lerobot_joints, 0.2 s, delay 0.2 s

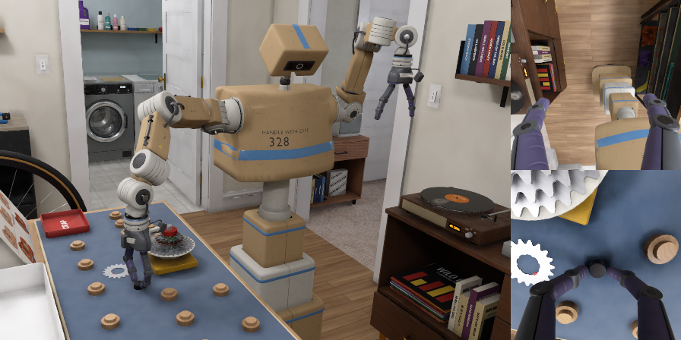R joints -60 126 8 64 -40 38 91, 355 -638 891, 0 0 -100, 97 25 0, 26, tips 0 -19 146, 0 24 146. L joints 162 -3 -146 74 -81 81 -137, 361 192 1274, 0 0 -100, 0 -100 0, 126, tips 0 75 146, 0 -74 147. Torso joints 516. Base. Camera 1430 -945 1540, -82 49 -30, 50 87 5
{"right_j1.pos": -60.1, "right_j2.pos": 125.5, "right_j3.pos": 7.6, "right_j4.pos": 63.9, "right_j5.pos": -39.6, "right_j6.pos": 37.5, "right_j7.pos": 90.8, "right_grip.pos": 21, "right_thumb_x.pos": 0.0, "right_thumb_y.pos": -19.1, "right_thumb_z.pos": 146.1, "right_index_x.pos": 0.0, "right_index_y.pos": 23.5, "right_index_z.pos": 146.1, "left_j1.pos": 161.9, "left_j2.pos": -2.6, "left_j3.pos": -145.7, "left_j4.pos": 73.9, "left_j5.pos": -80.7, "left_j6.pos": 81.3, "left_j7.pos": -137.1, "left_grip.pos": 100, "left_thumb_x.pos": 0.0, "left_thumb_y.pos": 74.5, "left_thumb_z.pos": 146.0, "left_index_x.pos": 0.0, "left_index_y.pos": -74.0, "left_index_z.pos": 146.5, "t1.pos": 516.5, "forward.pos": 0.0, "left.pos": 0.0, "turn_left.pos": 0.0}

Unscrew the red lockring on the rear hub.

{"right_j1.pos": -44.9, "right_j2.pos": 126.3, "right_j3.pos": 2.8, "right_j4.pos": 70.0, "right_j5.pos": -49.2, "right_j6.pos": 38.5, "right_j7.pos": 89.6, "right_grip.pos": 42, "right_thumb_x.pos": 0.0, "right_thumb_y.pos": -35.8, "right_thumb_z.pos": 146.2, "right_index_x.pos": 0.0, "right_index_y.pos": 34.5, "right_index_z.pos": 146.1, "left_j1.pos": 161.9, "left_j2.pos": -2.5, "left_j3.pos": -145.6, "left_j4.pos": 73.9, "left_j5.pos": -80.8, "left_j6.pos": 81.2, "left_j7.pos": -137.1, "left_grip.pos": 100, "left_thumb_x.pos": 0.0, "left_thumb_y.pos": 74.5, "left_thumb_z.pos": 146.0, "left_index_x.pos": 0.0, "left_index_y.pos": -74.0, "left_index_z.pos": 146.6, "t1.pos": 516.5, "forward.pos": -0.1, "left.pos": -0.1, "turn_left.pos": 0.0}
